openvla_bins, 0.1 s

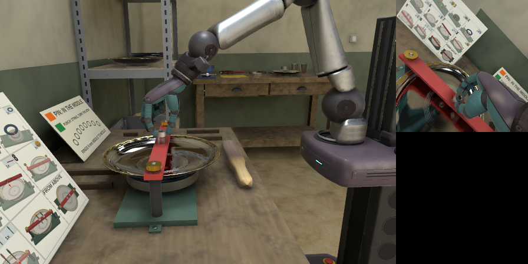R -96 -5 734, -1 96 28, -97 5 -22, 20, tips 15 28 124, 24 63 125, 6 63 126, -10 43 56, -22 41 51. Base. Camera 1147, -1 -96 -28

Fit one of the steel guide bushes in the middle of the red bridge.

128 131 129 128 128 128 13 128 128 128 128 128 128 128 128 128 128 128 128 128 128 128 128 128 128
